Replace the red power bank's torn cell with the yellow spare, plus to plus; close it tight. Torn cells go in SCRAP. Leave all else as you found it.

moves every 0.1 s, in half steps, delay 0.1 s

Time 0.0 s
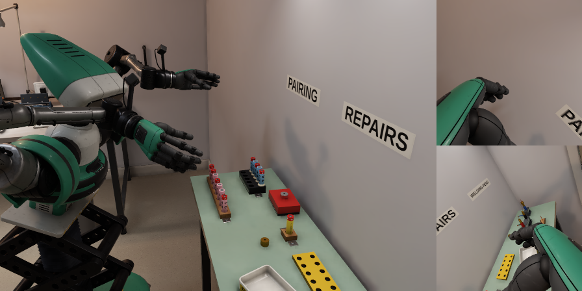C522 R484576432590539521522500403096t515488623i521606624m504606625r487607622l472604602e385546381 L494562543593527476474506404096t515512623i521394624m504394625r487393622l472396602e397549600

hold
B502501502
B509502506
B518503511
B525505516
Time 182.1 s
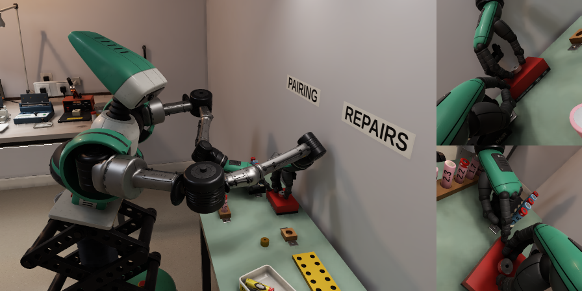C522 R550638485500600500464500593030t515524625i524569625m506569625r490541566l479539560e492596421 L527647498539592495409539511000t533422594i529391621m505460565r490462558l478463554e481592587

Rt500506500i500495500m500495500
R500502500500502500500t500506500 Li499507502
R500500500500504500500t500506500i500495500m500495500
R500500500500504500500t500500499i500495500m500495500
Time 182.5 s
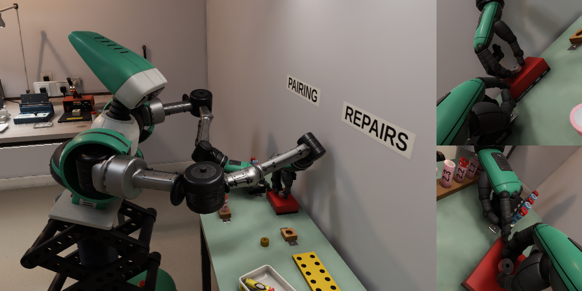C522 R550638484500600500465500594022t515528625i524564625m506565625r490541566l479539560e491596420 L527647498539592495409539511000t533422594i529390621m505460565r490462558l478463554e481592587

R502500501500504500500i500495500m500495500
R501500503500508500500i499495500m501500500 Li500508503
R500500500500518500500t501507499i499499499m500499499r500500499
R501502498499550497500t501514497i499498498m500497498r500500497l500501498
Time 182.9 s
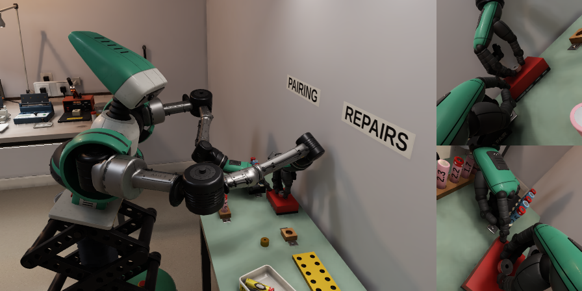C522 R550638485500600500470500595020t515526624i524560626m506562626r490541566l479539560e491597419 L527647498539592495409539511000t533422594i529390621m505460565r490462558l478463554e481592587

R502502501499580497500t502517496i499497498m499494497l501500497e468490426 Li499508503
R502502501501594498500t501512497m500495498r500500497l501501497
R502504501501598498500r500500497l501501497
R502504501501596498500t501512497i499495499m500494498r500500497e473466461
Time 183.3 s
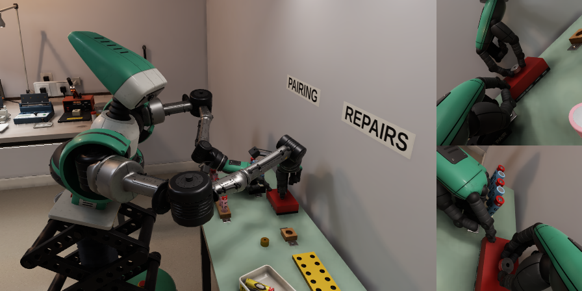C522 R550638485500600499529500596017t515530624i524561625m506563625r490540563l479539557e485595406 L527647498539592495409539511000t533422594i529390621m505460565r490462558l478463554e481592587

R504504502501592498500t501514496i499494498m499493497r500500497l500500498
R504504502500592500500r500500497l500500498
R504504500501594498500t502515496l500500498
R504502500501596498500i499495499r500501497l500501498e514472528
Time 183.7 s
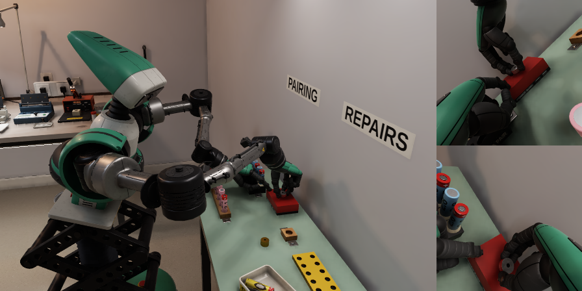C522 R549638485500600500583500556016t514530624i524560625m506562625r490540559l479540554e481588401 L527647498539592495409539511000t533422594i529390621m505460565r490462558l478463554e481592587

R505502498501598498500
R505500498499598497500
R504500500498598499500r499501499l500501499e534482575
R503500499498600499500
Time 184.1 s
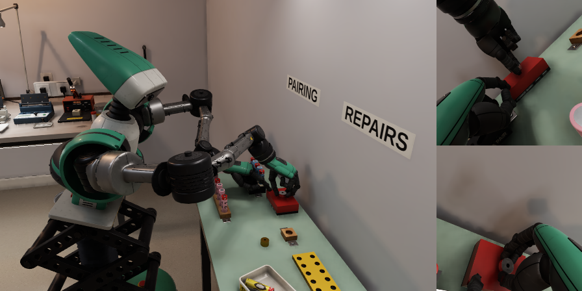C522 R550639486500600501599500488016t514530624i524560625m506562625r490541557l479541552e485583409 L527647498539592495409539511000t533422594i529390621m505460565r490462558l478463554e481592587

R503500499498600499500
R503500499498598499500r500501499l500500499
R501502498498598499500e518496592
R500500500499570502500e508486568
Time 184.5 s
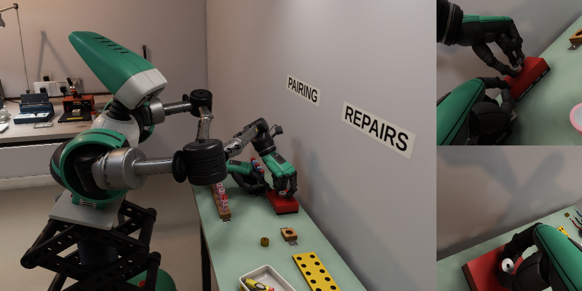C522 R550639485501600501566500425016t514530624i524560625m506562625r490542556l478542551e492583427 L527647498539592495409539511000t533422594i529390621m505460565r490462558l478463554e481592587

R500500500499530502500
Rt502513496 Li499508502
Rt502510498i499497499m500494498
Rt502509498m500495498
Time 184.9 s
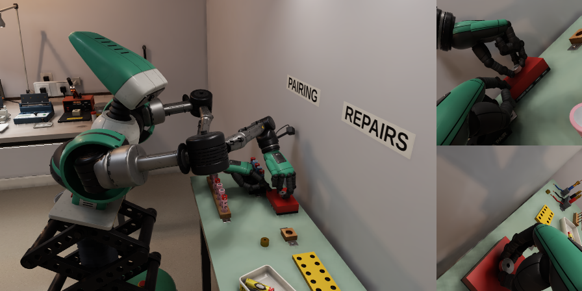C522 R550639485500600501547500412017t514530624i524560625m506563625r490543556l478542551e493581435 L527647498539592495409539511000t533422594i529390621m505460565r490462558l478463554e481592587

R500500500500496500500t501504499i500499499m500498499
R500500500500490500500t500501500i501500500m500500499
R501498498499478502500t500499500i500501500m500501500
R501498498499464502500t500499500i500502500m500502500
R501500498500438500500t500498499m500503500e487486447
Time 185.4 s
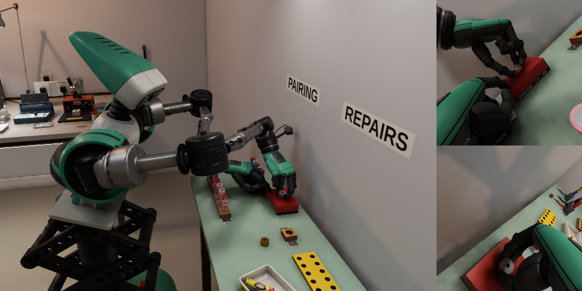C522 R550639485500600500555500416019t514528625i524561625m506564625r490543556l478542551e493581433 L527647498539592495409539511000t533422594i529390621m505460565r490462558l478463554e481592587

R500500500500412500500t499497499i500504500m500504500
R500500500499398502500t500496499i500506500m500504500r500500503l500499504
R501502498499394502500t501497500r500499504l500499503e468506411
R500502500501394503500t501499500i500504500r500498507l501498506
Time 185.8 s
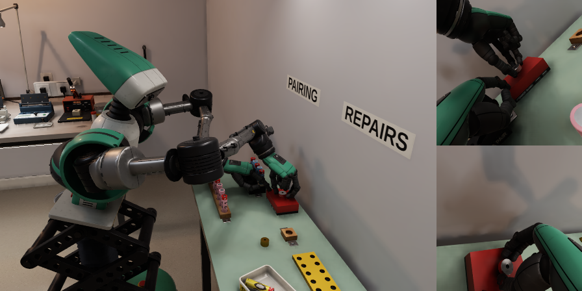C522 R550639485500600500592500462027t514525624i524565625m506567625r490543557l478541551e489579418 L527647498539592495409539511000t533422594i529390621m505460565r490462558l478463554e481592587

R499500502501394503500r500499504l500500503e465518427 Li500507503
R500500500501398503500r500501503l500500503
R498500499501406503500r500500502l500500502
R498502499501410503500r500500502
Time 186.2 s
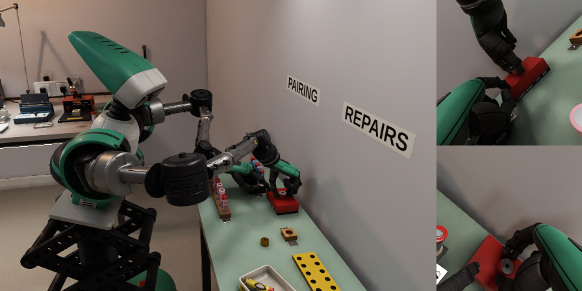C522 R550638485500600499592501538030t515524624i524569625m506569625r490541563l478540557e482583404 L527647498539592495409539511000t533422594i529390621m505460565r490462558l478463554e481592587

R500500500504410502500e500528494
R502500501504410502500r500499501l501500501
R500498500501404503500r500499501e523550529
R500498500501396503500
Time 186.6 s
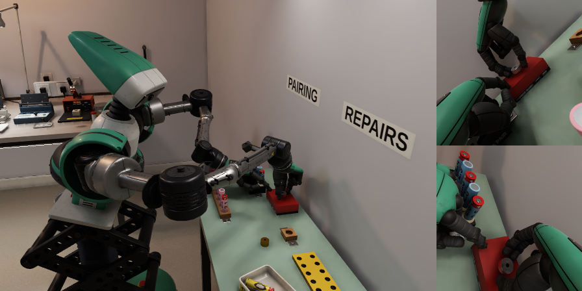C522 R550638485500600500549500587030t515524624i524569625m506569625r490541565l478540558e482589402 L527647498539592495409539511000t533422594i529390622m505460565r490462558l478463554e481592587

R501500498501394503500m501500500r500500501l500499501
R498498499502398501500r500500501
R498500499502432501500 Li499507502
R500500500500474500500
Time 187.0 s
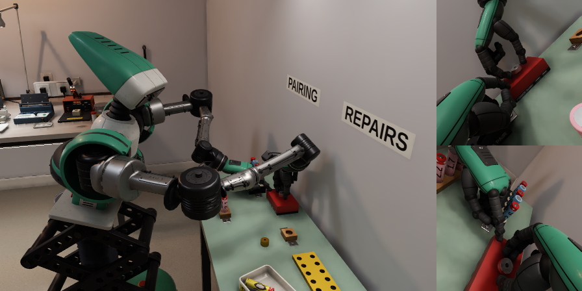C522 R550638485500600501475500597030t515524624i524569625m506569625r490540566l478539560e490597417 L527647498539592495409539511000t533422594i529390622m505460565r490462558l478463554e481592587

hold
Li499508502
Ri500499500m500499500
Rt500503500i500496500m500496500
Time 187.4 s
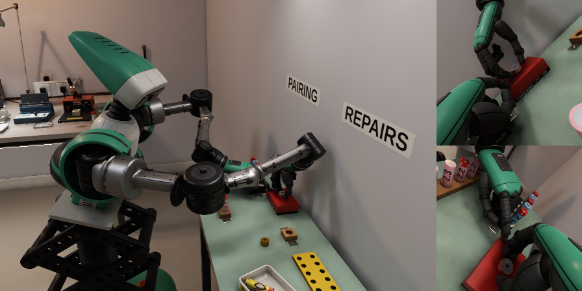C522 R550638485500600501464499593030t515524624i524569625m507569625r490540566l478539560e492597420 L527647498539592495409539511000t533422594i529390621m505460565r490462558l478463554e481592587

hold
R500500500498502499500i500496500m500496500
Rt500503500i500496500m500496500
R500500500500504500500i500496500m500496500
R500502500500506500500t500503500i500496500m500496500 Li499508503
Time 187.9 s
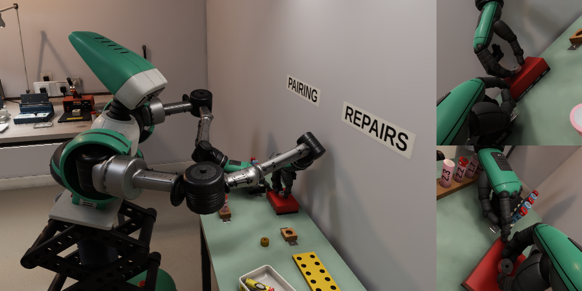C522 R550638485500600500465500594022t515527624i524564625m507564625r490540566l478539560e491597420 L527647498539592495409539511000t533422594i529390621m505460565r490462558l478463554e481592587

R501502498500508500500t500498500i500496500m500501500
R501500498500516500500i500496500e494494482
R503502499500546500500t500499500i500499500m500499499
R502504501500578500500t501506499i499499499m499495499r500500499l501500499
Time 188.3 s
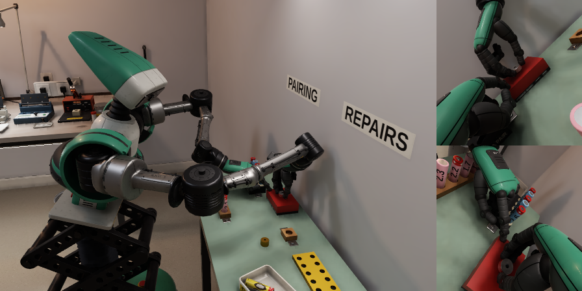C522 R550638485500600500472500596021t515526624i524560625m507564625r490540566l478539560e491596418 L527647498539592495409539511000t533422594i529390621m505460565r490462558l478463554e481592587

R502504501501594498500t501512498i499496498m499493498r500500497l501500497e464484426
R503502499499598497500t501515497i498493498m499492498
R502502501501596498500t502513497r500500497
R502502501501592498500r500500497l501500497 Li500508503
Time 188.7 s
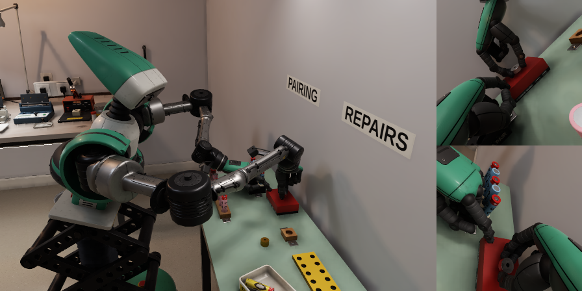C522 R550638485500600499535501594018t514529624i524561625m506562625r490540564l479539557e484593404 L527647498539592495409539511000t533422594i528390621m505460565r490462558l478463554e481592587

R503502499501590498500e492462494
R504502500501590498500r500500497
R504502500501592498500m500494497r500500497l500500498
R504502500499596497500
